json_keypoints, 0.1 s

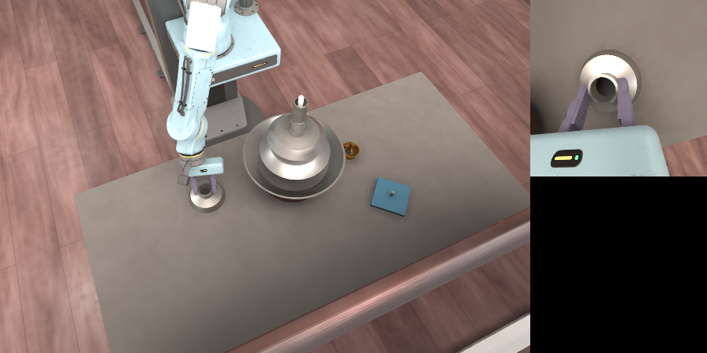R 564 -221 38, 49 -15 -86, -29 -96 0, 39. Base. Camera 1092 -260 991, -45 21 -87, 41 91 1
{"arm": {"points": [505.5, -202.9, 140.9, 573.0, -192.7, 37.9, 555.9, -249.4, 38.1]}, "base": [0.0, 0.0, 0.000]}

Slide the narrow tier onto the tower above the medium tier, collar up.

{"arm": {"points": [505.5, -202.9, 146.9, 571.3, -198.3, 43.9, 557.6, -243.7, 44.0]}}
